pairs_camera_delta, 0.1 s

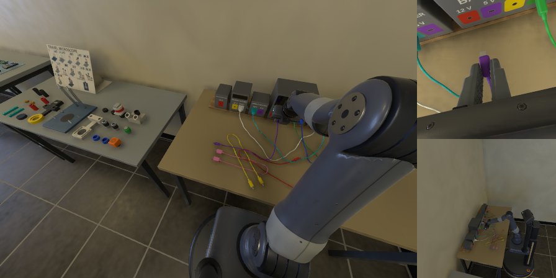R 352 -95 699, 15 15 98, 96 23 -18, 13. Base. Camera 593, 0 -61 -79

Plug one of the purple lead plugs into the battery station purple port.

position x=+29 y=-4 z=+38 grip=-13 | base forward=+0 left=+0 turn_left=+0.0
